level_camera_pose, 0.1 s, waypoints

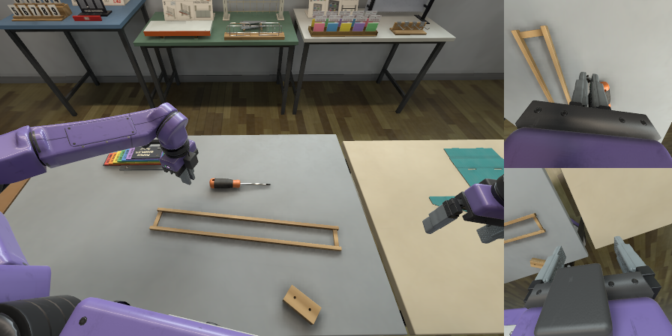R 416 430 180, 0 100 0, 98 0 -19, 94. L -193 546 392, 0 100 -1, 41 1 91, 10. Base. Camera 1450, 0 79 62, 100 0 0
R604608295500600500598500481094 L452636348500600499541501591010 B500500500

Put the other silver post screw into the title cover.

L436636364500600500482500598000
